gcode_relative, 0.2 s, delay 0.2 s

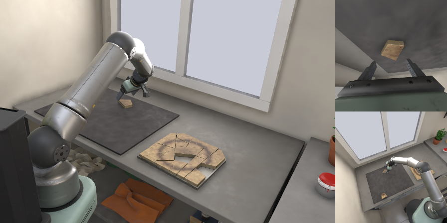R 727 25 58, 32 52 -79, -86 51 -1, 86. Base. Camera -553 -440 685, 87 17 -46, 22 -97 6

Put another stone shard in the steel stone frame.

G91 G1 X-3.3 Y0.3 Z0.3 A-7.5 B2.7 C9.8 S85.5
